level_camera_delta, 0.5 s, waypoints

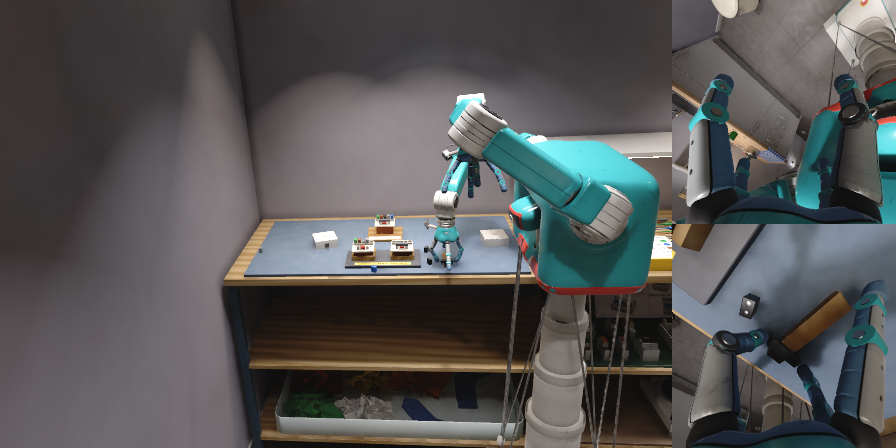R 330 826 1679, 1 100 -1, 99 -1 -10, 49, tips 0 -31 123, 93 0 112, 0 31 123, -95 0 110. L 319 438 1281, -6 87 -49, 10 50 86, 126, tips 0 73 123, 73 0 123, 0 -73 123, -73 0 123. Base. Camera 864, -3 37 93, 100 7 0

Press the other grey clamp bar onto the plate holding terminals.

R499501500500500500474t500527488i501500499m500463482r501500501 L500500500500500499500 B500500500
